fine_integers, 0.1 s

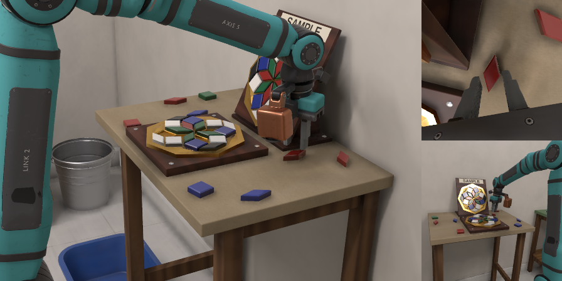R 699 -1 43, 9 5 -99, 45 -90 -1, 31. Camera -67 -995 579, 44 80 -40, 88 -48 1
69882,-129,4294,-30252,-7100,-1561,3120

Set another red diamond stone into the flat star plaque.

69948,-92,2321,-30259,-7072,-1567,3120
